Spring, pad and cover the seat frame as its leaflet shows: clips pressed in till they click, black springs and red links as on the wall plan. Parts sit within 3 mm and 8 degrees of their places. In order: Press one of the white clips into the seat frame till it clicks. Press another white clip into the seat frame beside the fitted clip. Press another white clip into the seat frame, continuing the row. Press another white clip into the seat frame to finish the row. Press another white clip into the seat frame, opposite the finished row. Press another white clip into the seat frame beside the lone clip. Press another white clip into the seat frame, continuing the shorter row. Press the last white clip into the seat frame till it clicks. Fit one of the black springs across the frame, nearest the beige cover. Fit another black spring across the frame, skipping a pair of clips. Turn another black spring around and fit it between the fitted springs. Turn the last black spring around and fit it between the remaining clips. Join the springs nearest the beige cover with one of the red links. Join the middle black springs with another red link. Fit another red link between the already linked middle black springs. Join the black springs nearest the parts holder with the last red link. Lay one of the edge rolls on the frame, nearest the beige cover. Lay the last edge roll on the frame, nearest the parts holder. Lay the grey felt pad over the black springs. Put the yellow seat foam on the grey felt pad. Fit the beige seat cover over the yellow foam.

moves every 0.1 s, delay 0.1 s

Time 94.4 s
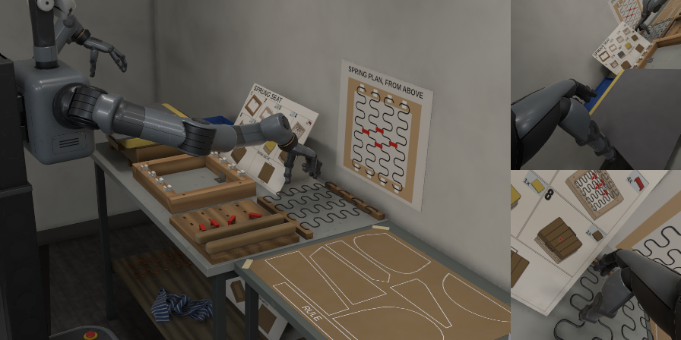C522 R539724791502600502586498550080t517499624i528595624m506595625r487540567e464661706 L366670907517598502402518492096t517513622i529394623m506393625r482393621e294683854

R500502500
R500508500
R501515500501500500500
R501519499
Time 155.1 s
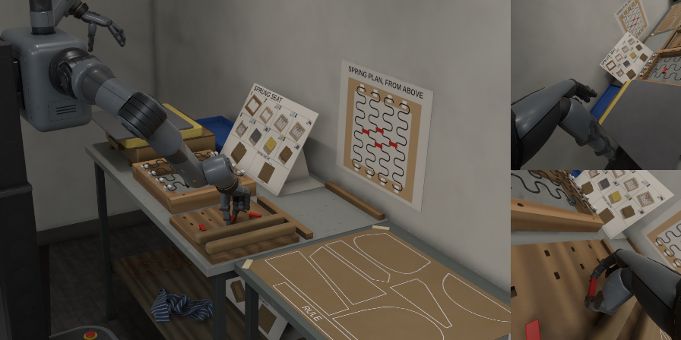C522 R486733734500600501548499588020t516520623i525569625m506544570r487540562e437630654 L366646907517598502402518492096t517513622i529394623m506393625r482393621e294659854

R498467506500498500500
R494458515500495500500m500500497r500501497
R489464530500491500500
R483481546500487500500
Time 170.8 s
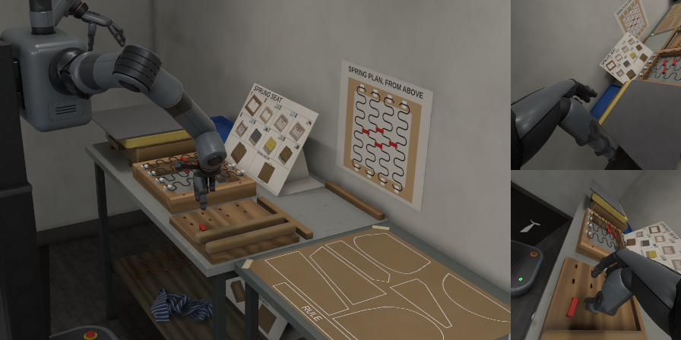C522 R465717724501600501483499599026t517517623i526575625m506544575r487540567e435602655 L366646907518598502402518492096t517513622i529394623m506393625r482393621e294659854

R501520493500500500500
R500512498
hold
hold
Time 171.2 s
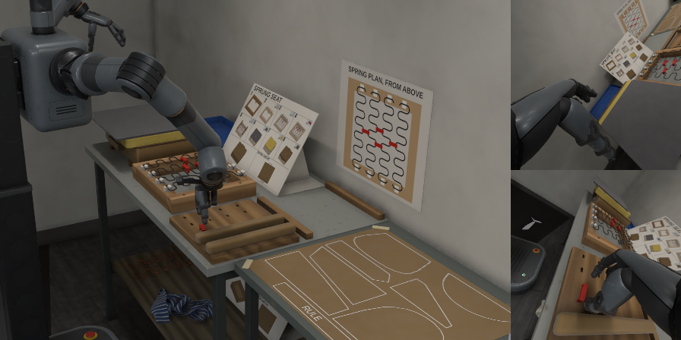C522 R466724719500600501483499599026t517517623i526575625m506544575r487540567e437606656 L366646907517598502402517492096t517513622i529394623m506393625r482393621e294659854

hold
R501507501
R501514501
R501517500500499500500
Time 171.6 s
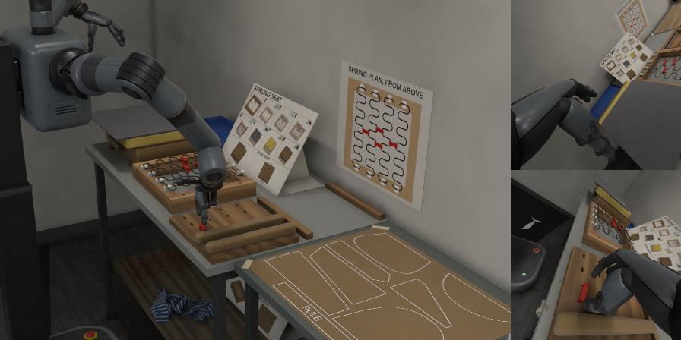C522 R466725719500600501483499599026t517517623i526575625m506544575r487540567e437607656 L366646907517598502402518492096t517513622i529394623m506393625r482393621e294659854

R500517500
R500513500
R500508500
R499504500
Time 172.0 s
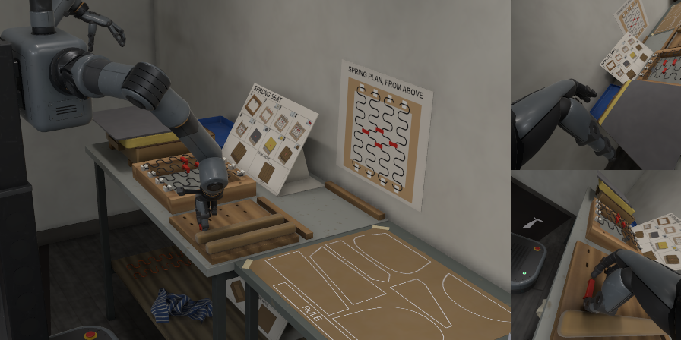C522 R466732720500600501483499598026t517517623i526575625m506544575r487540567e439613656 L366646907517598502402517492096t517513622i529394623m506393625r482393621e294659854

R499503499
R500502499t499498500
hold
hold
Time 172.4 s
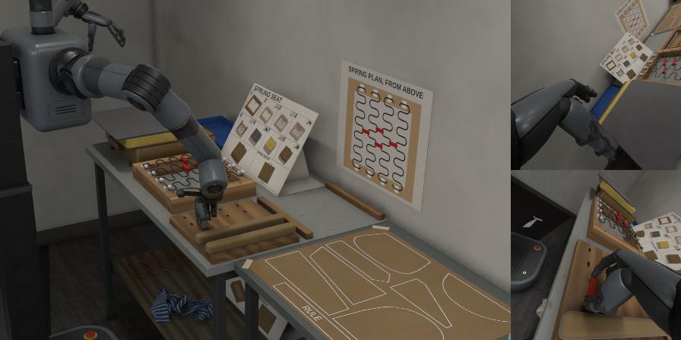C522 R466733720500600501483499598025t517518623i526575625m506544575r487540567e440614657 L366646907517598502402518492096t517513622i529394623m506393625r482393621e294659854

Rt499500500i500499500
Rt500505500i500495500
Rt500505500
Rt500505500i499495500
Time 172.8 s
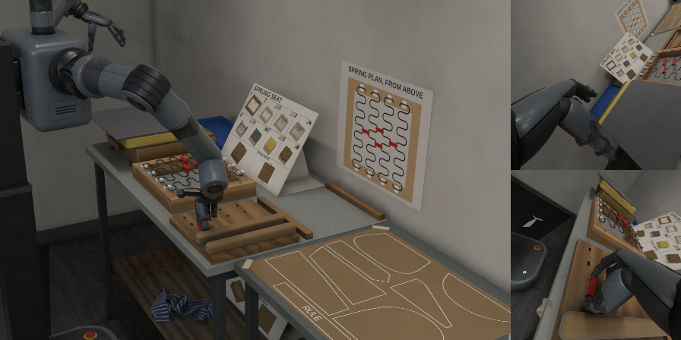C522 R466733719501600501483499598024t517519623i526574625m506544575r487540567e440614657 L366646907517598502402518492096t517513622i529394623m506393625r482393621e294659854

Rt500501500i500498500
Rt501506499i500493498m500500498r500500498
Rt501511498i499488497m500500497r500500497
Rt501513498i499487497m500500497r500500497
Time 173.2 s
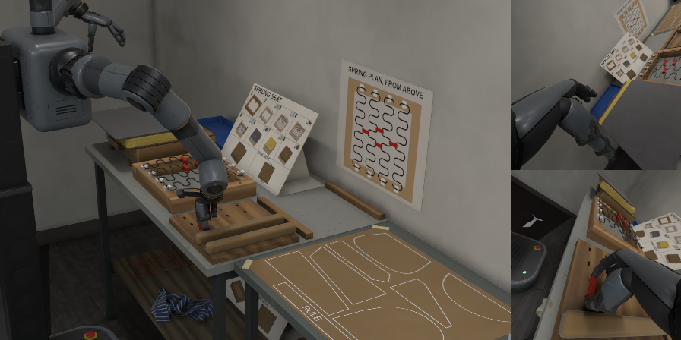C522 R466733719501600501483499598020t517521624i526571625m506544574r487540566e440614656 L366646907517598502402518492096t517513622i529394623m506393625r482393621e294659854

Rt502514497i499487497m500500497r500500497
Rm500500497r500500497
Rm500500497r500500497
Rm500500497r500500497
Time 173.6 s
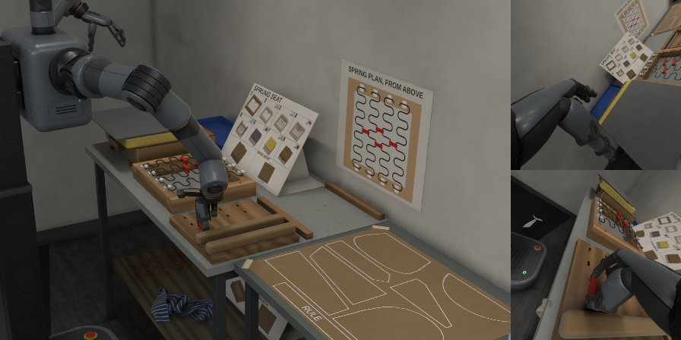C522 R466733719501600501483499598018t516522623i526570625m506544571r487540562e440614656 L366646907517598502402518492096t517513622i529394623m506393625r482393621e294659854

hold
Rm500500497r500501497
R500490500
R500477500m500500497r500501498
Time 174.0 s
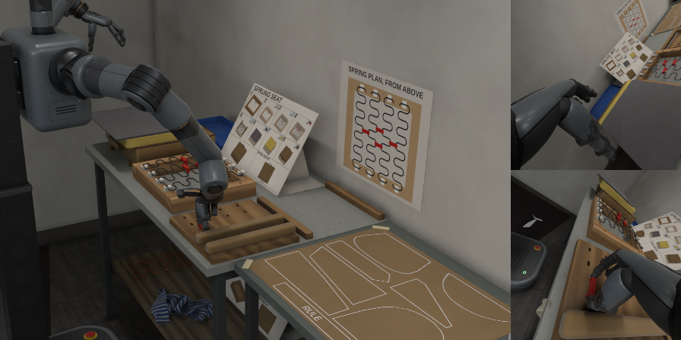C522 R466733719500600501483499598018t516522623i526570625m506544567r487541558e440614656 L366646907517598502402517492096t517513622i529394623m506393625r482393621e294659854

R499464506
R498457516500499500500
R498466531500498500500m500501498r500501499
R497483545500497500500
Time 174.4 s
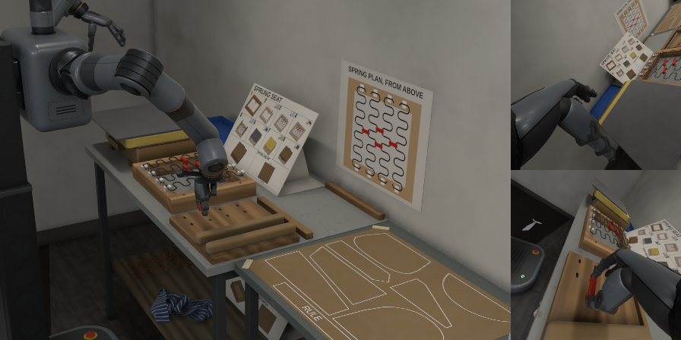C522 R466718724501600501482499598018t516522623i526570625m506544564r487542557e436604656 L366646907517598502402518492096t517513622i529394623m506393625r482393621e294659854

R496496554500497501500e518521509
R497501556500497500500
R496502556500496500500
R494502555500497500500
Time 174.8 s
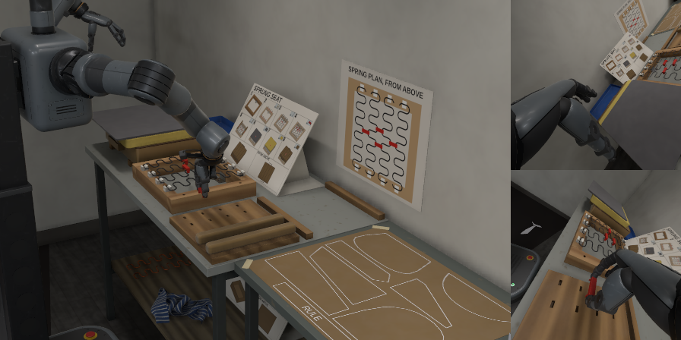C522 R464715747500600501476499597019t516522623i526570625m506545563r486542556e442611659 L366646907517598502402517492096t517513622i529394623m506393625r482393621e293659854

R495501556501497499500
R495501557501497499500
R496502556501497500500e522527534
R496502556501497500500
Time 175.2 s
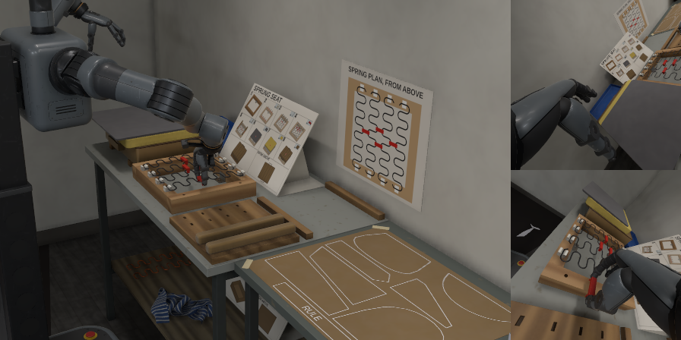C522 R461716772500600501471499596019t516522623i526570625m506545563r486542556e452625670 L366646907517598502402518492096t517513622i529394623m506393625r482393621e294659854

R496501551500497500500t504513498
R495501546500497500500
R496500538501497499500
R497500530
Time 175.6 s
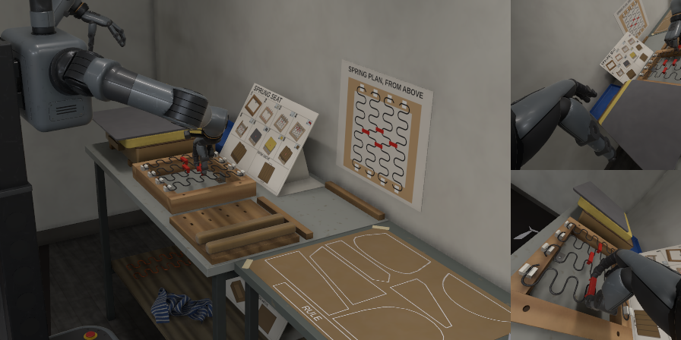C522 R459717795499600501466499594019t517522624i526570625m506545563r486542556e460637690 L366646907517598502402517492096t517513622i529394623m506393625r482393621e294659854

R498500518501499500500
R499500507
hold
hold
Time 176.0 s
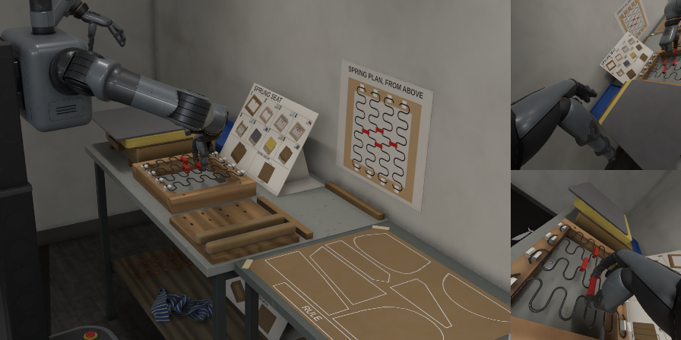C522 R458717800499600502465498594019t517522624i526570625m506545563r486542556e461638694 L366646907517598502402517492096t517513622i529394623m506393625r482393621e294659854

R500500499
hold
R500501500
R501505499499499500500
R502508499499498500500
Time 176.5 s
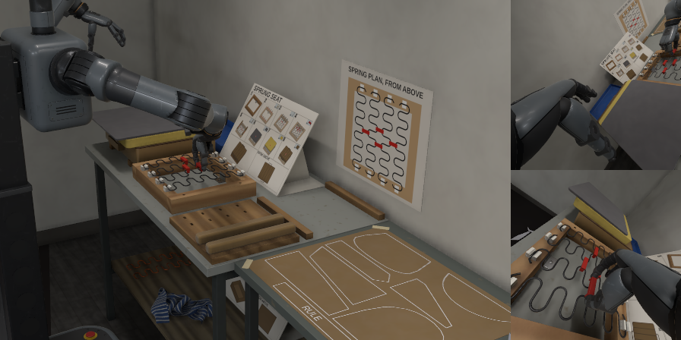C522 R458717800499600502465498594019t517522624i526570625m506545563r486542556e461639693 L366646907517598502402518492096t517513622i529394623m506393625r482393621e294659854

R501509500
R500509500
R500508500
R500507500
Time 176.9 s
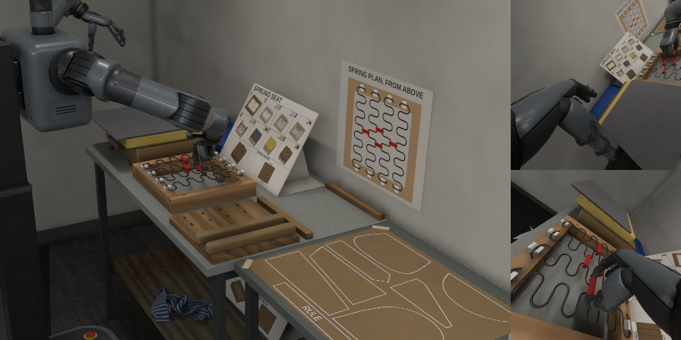C522 R459721800499600501464499593019t517522624i526570625m506545563r486542556e461640695 L366646907517598502402518492096t517513622i529394623m506393625r482393621e294659854

R500505500
R500503500
hold
hold
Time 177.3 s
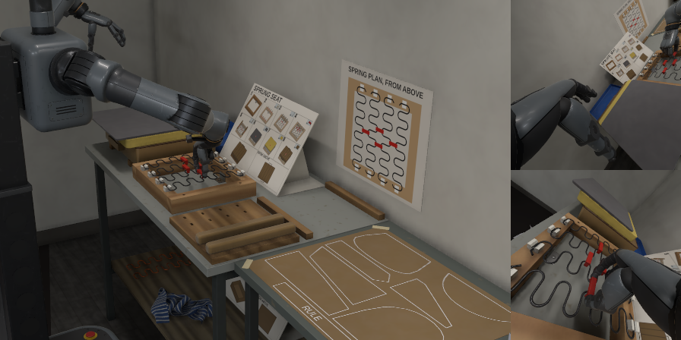C522 R459723800499600501464499593019t517522624i526570625m506545563r486542556e461642695 L366646907517598502402518492096t517513622i529394623m506393625r482393621e294659854

Rt502512497i499488497
Rt501505499i500495499
Rt500499500i500501500
Rt500499500
Rt500499500i500502500
Rt500498500i500502500
Rt500496500i500504500
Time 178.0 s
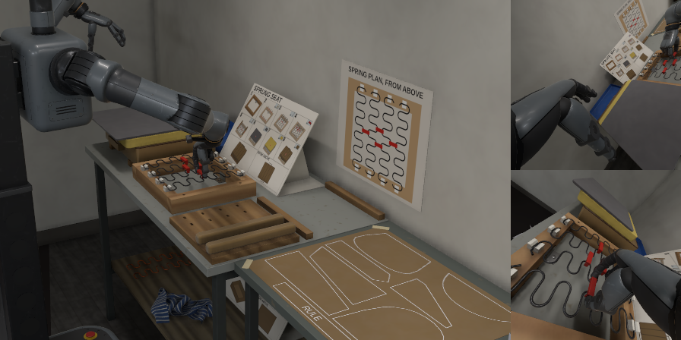C522 R459723800499600501464499593023t517520624i526573625m506545563r486542556e461642695 L366646907517598502402518492096t517513622i529394623m506393625r482393621e294659854

Rt500495500i500505500m500499505r500499504
Ri500503500m500498507r500498506
Rm500499508r500498507
Rm500500506r500499506
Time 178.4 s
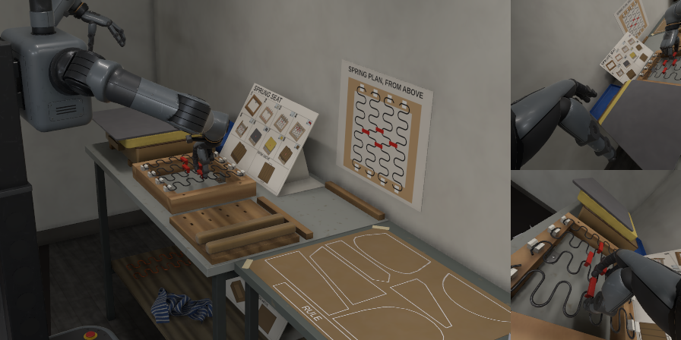C522 R459723800499600501464499593029t517515624i526577625m506543569r487541561e461642695 L366646907517598502402518492096t517513622i529394623m506393625r482393621e294659854

R500495499m500501505r500500504
R500489500
R500482500r500500501
R500478500
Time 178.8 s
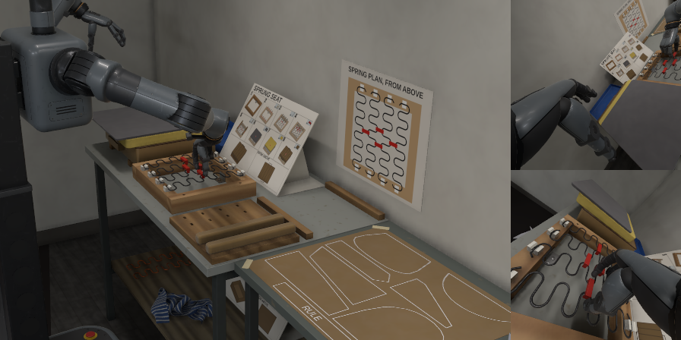C522 R459720800499600501464499593029t517515624i526577625m506544574r487540566e461640695 L366646907517598502402518492096t517513622i529394623m506393625r482393621e294659854

R500483500
R499492500
Re501496501
R501500500
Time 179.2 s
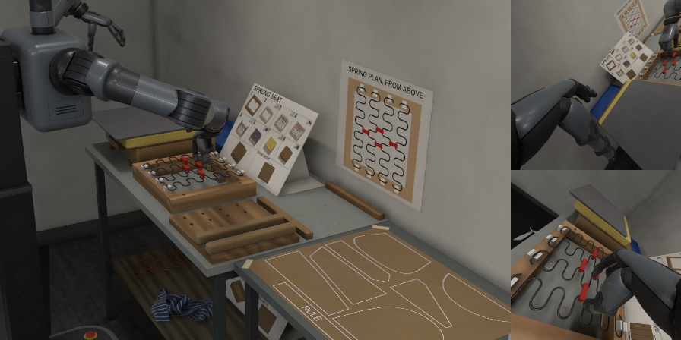C522 R459714800499600501464499593029t517515624i526577625m506544575r487540566e461637693 L366646907517598502402518492096t517513622i529394623m506393625r482393621e294659854

hold
hold
Rt500499500i500503500m500500502
Rt500492501i501510502m500502516
Rt500482501i502519501m500517537
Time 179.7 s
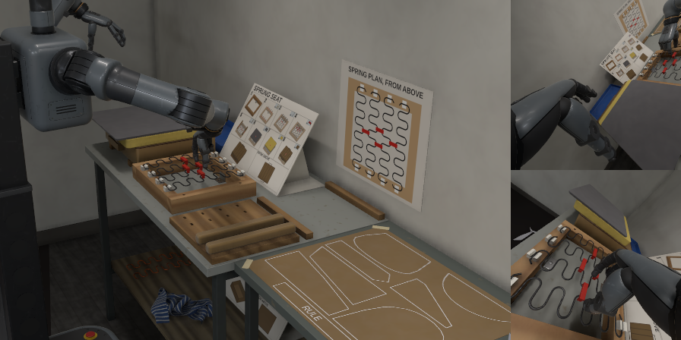C522 R459714800499600501464499593031t517514624i526579625m506544576r487540566e461637694 L366646907517598502402518492096t517513622i529394623m506393625r482393621e294659854

Rt500477499i502520499m500548545
Rt501481497i502517497m500558531
Ri501510497m500540511
Rm500521500
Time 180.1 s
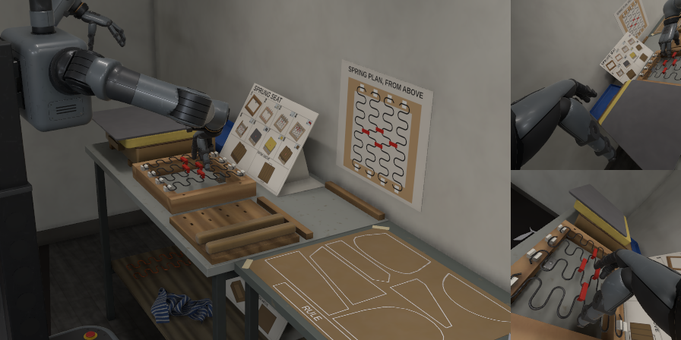C522 R459714800499600501464499593096t517489622i529605624m506599625r487540566e461637694 L366646907517598502402518492096t517513622i529394623m506393625r482393621e294659854

hold
Rt500499500m500505500
R500500499t500507502i500501500m500498500
R504500490501500501500t500514502i500495500m500491500
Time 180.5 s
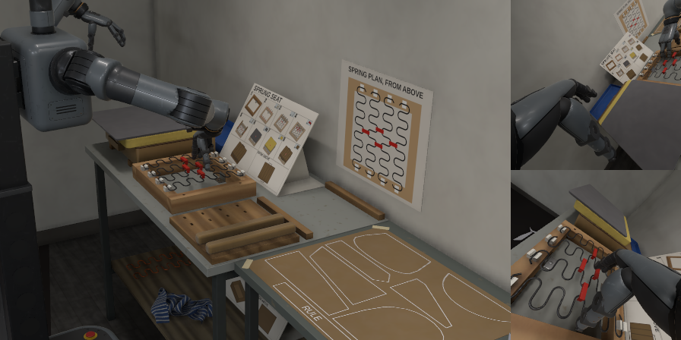C522 R459714800499600501464499593096t517487622i529602625m506607624r487540566e461637694 L366646907517598502402518492096t517513622i529394623m506393625r482393621e294659854

R509500479501499501500t500517501i499490500m500488500
R514500467502498501500i499490499m500488500
R517499458503498502500t499510499i499491499m500488500
R519499452504498502500t499511500i499489500m500488500
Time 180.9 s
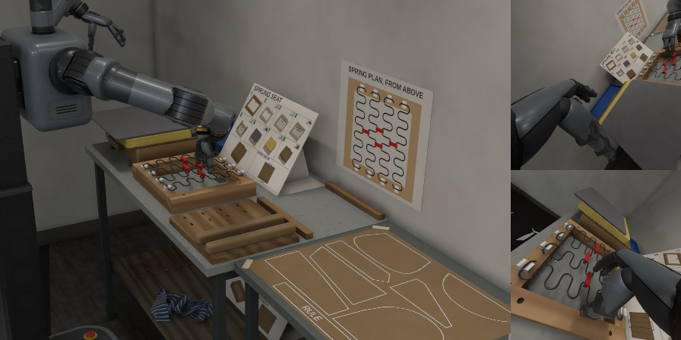C522 R464714789498600504462496592070t517505624i528591625m506593624r487540566e460634687 L366646907517598502402518492096t517513622i529394623m506393625r482393621e293659854

R520500451504498502500t500510500i499487500m500488500
R521500450503498502500i499488500m500488500
R521500451503497502500i500495500m500495500
R521500451503497502500t500502500i500496500m500495500e489488482
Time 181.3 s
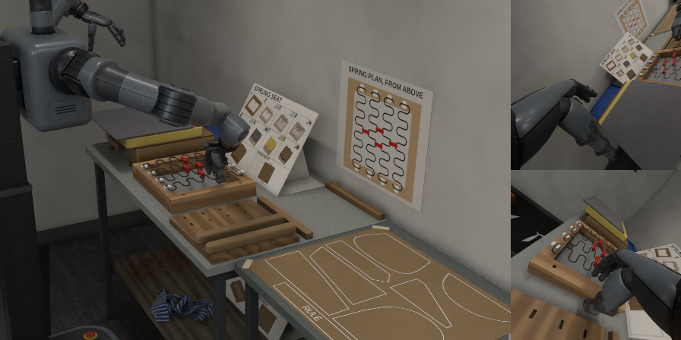C522 R473714768496600509460490591045t517515623i526576625m506578625r487540566e454629673 L366646907517598502402518492096t517513622i529394623m506393625r482393621e294659854

R521500451503498502500t500503500
R521499451503498502500t500499500i500499500m500500501
R521499451504498502500t500504500i500498500m500498500
R521500451504498502500t500501500i500499500m500499500
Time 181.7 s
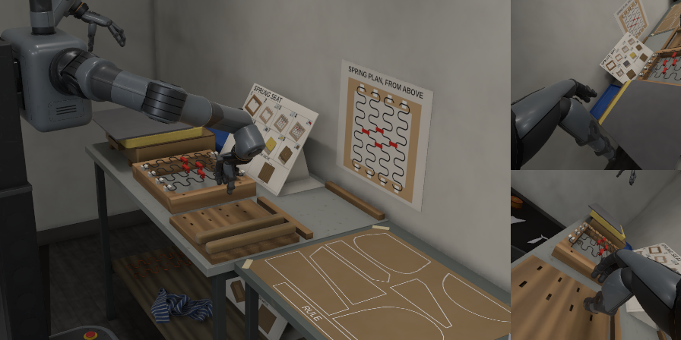C522 R482714747493599514457485589042t517517623i526574625m506576625r487540566e449625665 L366646907517598502402518492096t517513622i529394623m506393625r482393621e294659854

R521501450503497502500t500502500m500498499
R521500451503497502500i500501500
R521500451503498502500e501503501
R520500453503498502500m500501500
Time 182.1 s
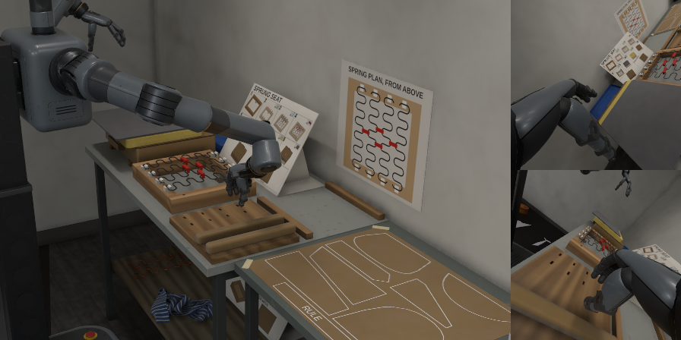C522 R491714726490598519455478586038t517519623i526574625m506573624r487540566e446625662 L366646907517598502402518492096t517513622i529394623m506393625r482393621e294659854

R520500455503498501500
R517506461502498501500
R513512469501498501500
R508516481501499501500
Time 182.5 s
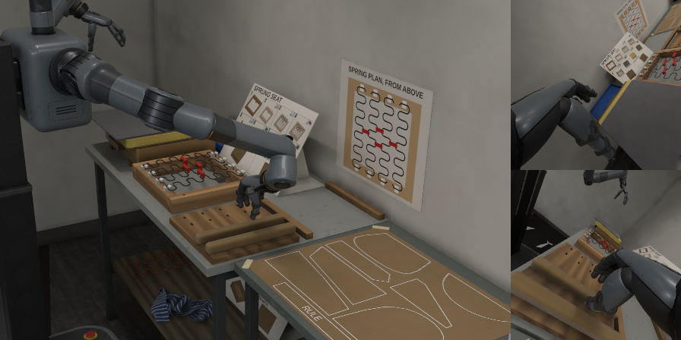C522 R500716706488596523452474584039t517519623i526574625m506574624r487540566e447631665 L366646907517598502402518492096t517513622i529394623m506393625r482393621e294659854

R504518491
R501513498
R500505500
hold
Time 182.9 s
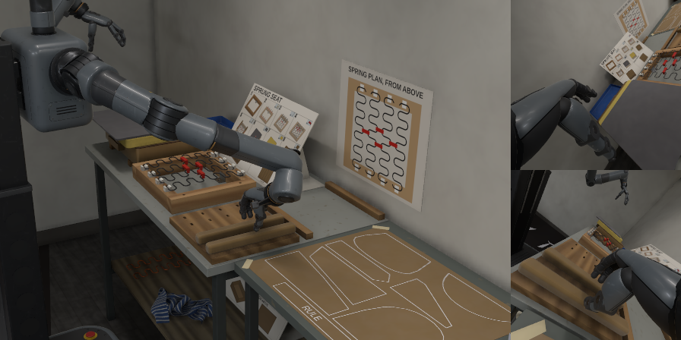C522 R501721704487596524452473583039t517519623i526574625m506574624r487540566e449636668 L366646907517598502402517492096t517513622i529394623m506393625r482393621e294659854

hold
R500509500
R501518500499501499500
R501520500
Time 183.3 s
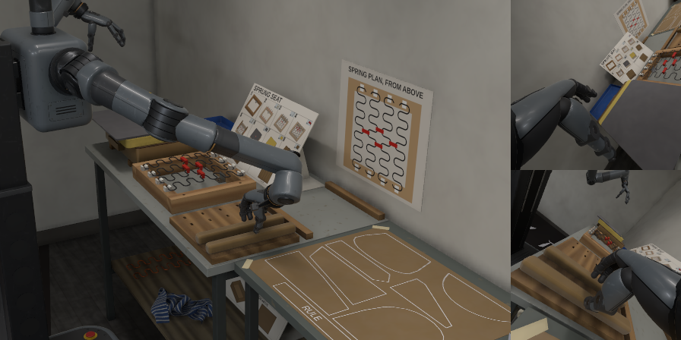C522 R501724704487596524452473584039t517519623i526574625m506574624r487540566e449637668 L366646907517598502402518492096t517513622i529394623m506393625r482393621e294659854

R500518500
R500514500
R500510500
R500506500
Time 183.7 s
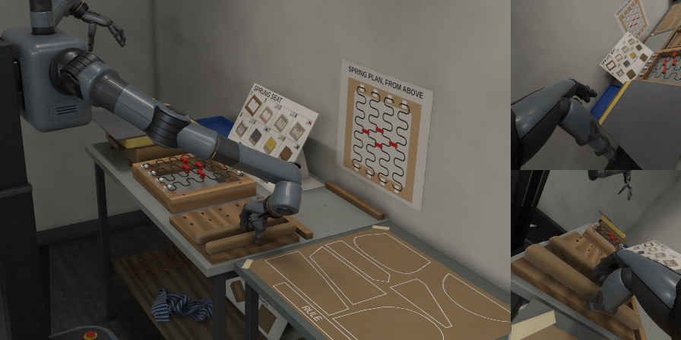C522 R501731704488596523453474584039t517519623i526574625m506574624r487540566e450642672 L366646907517598502402518492096t517513622i529394623m506393625r482393621e294659854

R500503500
hold
hold
R500500500t500503500i500497500m500498500
Rt500505500i500495500m500496500
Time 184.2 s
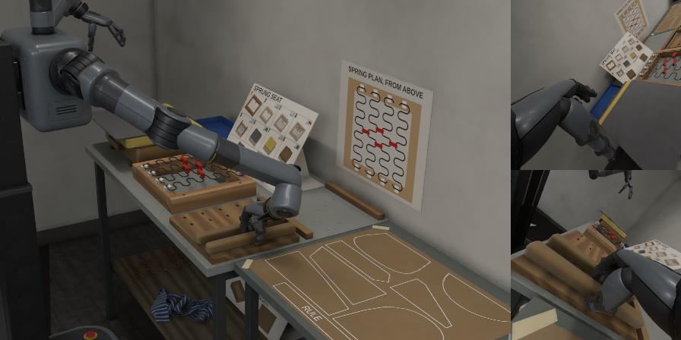C522 R501732704488597523453474584039t517519623i526574625m506574624r487540566e450644673 L366646907517598502402518492096t517513622i529394623m506393625r482393621e294659854

Rm500496500
Rt500504500i500495500m500496500
Rt500504500i500495500m500496500
Rt500499500i500499500m500496500
Rt500503500i500498500m500499500
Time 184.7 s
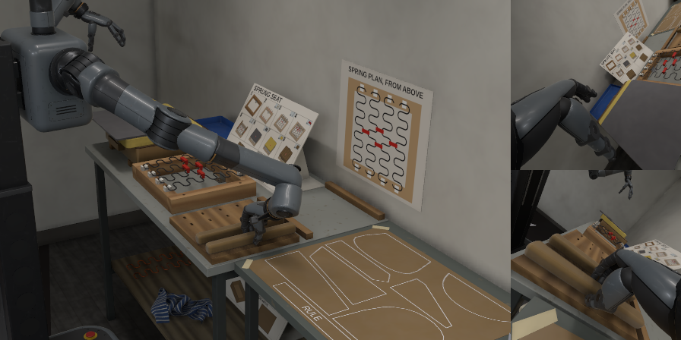C522 R501732704488597523453474584029t517523624i525568625m506569624r487540566e450644673 L366646907517598502402518492096t517513622i529394623m506393625r482393621e294659854

Rt501511498i500495499m500497499r500500498
Rt501519495i499491497m500494497r500500497
Rt502520494i499490497m500492497
Rt502520494i499489497m500491497r500500497
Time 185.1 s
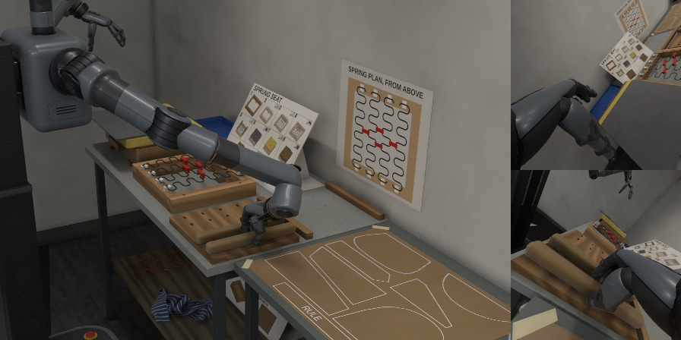C522 R501733704488597523453474584026t517525623i525567625m506568624r487540564e450644673 L366646907517598502402517492096t517513622i529394623m506393625r482393621e294659854

Rr500500497
hold
Rr500500497
hold
R500498500
R500490500r500501498
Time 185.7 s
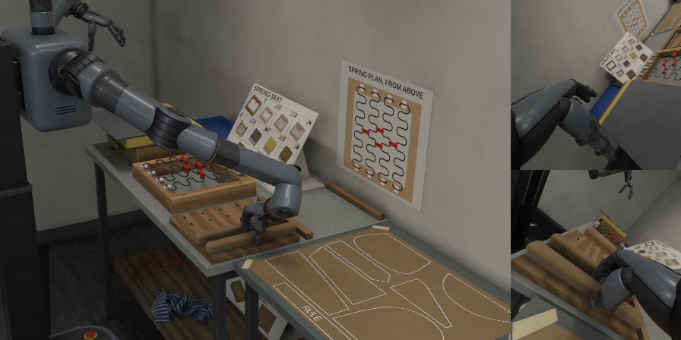C522 R501733704488597523453474584026t517525623i525567624m506568624r487540559e450644673 L366646907517598502402518492096t517513622i529394623m506393625r482393621e294659854

R499479500e499481489
R499466501
R497457505r500501499
R491460518
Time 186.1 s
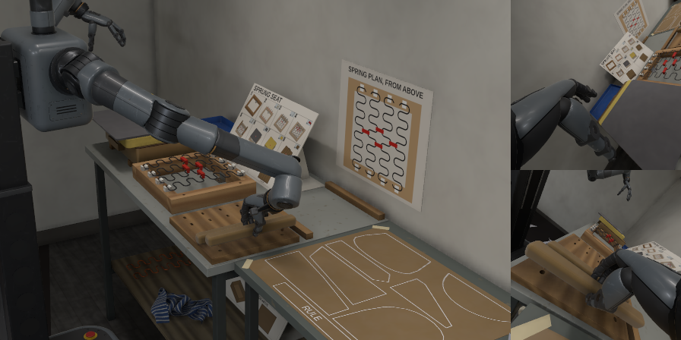C522 R501724704488597523453474584026t517525623i525567624m506568624r487541558e449636668 L366646907517598502402517492096t517513622i529394623m506393625r482393621e294659854

R484469532
R479483543
R477494547
R477500549500500500500e501493500
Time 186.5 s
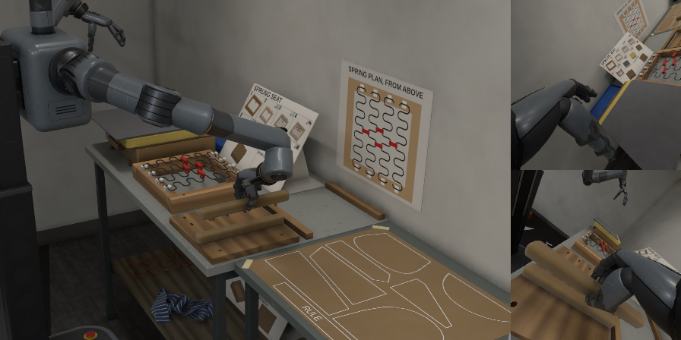C522 R495711716489597523453475584026t517525623i525567624m506568624r487542557e445625662 L366646907517598502402518492096t517513622i529394623m506393625r482393621e294659854

R477500548
R477500549500500500500
R477499549
R476500549500500500500
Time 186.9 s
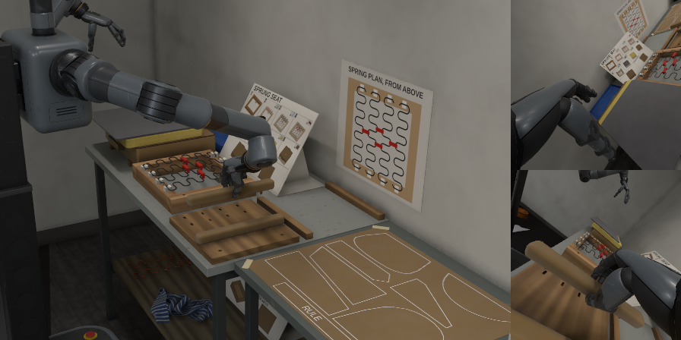C522 R485711737488597522453475584026t517525623i525567624m506568624r487542557e446624662 L366646907517598502402517492096t517513622i529394623m506393625r482393621e294660854

R476500548
R477500549e510506513
R477500549500500500500
R477500549
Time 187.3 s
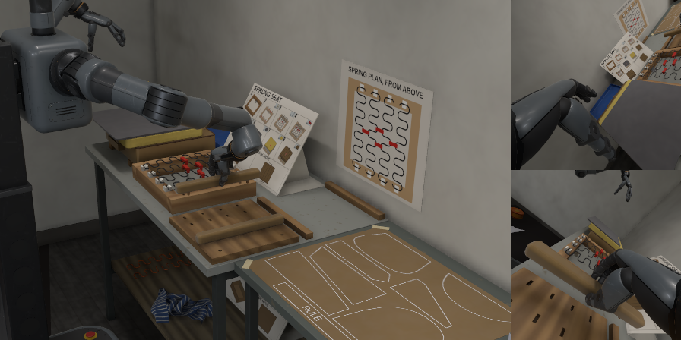C522 R474711758488597522453475584026t517525623i525567624m506568624r487542557e450627667 L366646907517598502402517492096t517513622i529394623m506393625r482393621e294660854

R476501548
R476499549500500499500
R477500548e514508527
R477500548500500499500
